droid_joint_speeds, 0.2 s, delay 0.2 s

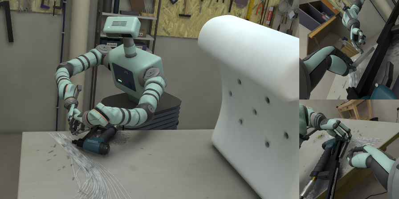R joints 101 14 -69 63 -94 35 -118, 579 267 34, -44 81 -39, 89 35 -29, 0, tips 28 65 80, 24 93 102, 4 33 54. L joints 76 55 -10 49 144 -120 -36, 667 328 45, 10 -31 -95, -12 94 -32, 3, tips 14 -30 104, 17 -45 106, 3 -45 105. Torso joints 86. Camera 1377 1439 730, -66 -66 -36, -73 67 13

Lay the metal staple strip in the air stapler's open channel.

[0.00, 0.00, 0.00, 0.00, 0.00, 0.00, -0.01, 1.00, 0.000, 0.000, 0.000, 0.000, 0.000, 0.000, 0.000, 0.000, 0.000, -0.04, 0.05, 0.02, 0.06, 0.08, -0.03, 0.04, 1.00, -0.009, 0.000, 0.001, 0.000, 0.000, 0.000, 0.000, 0.000, 0.000, 0.000]
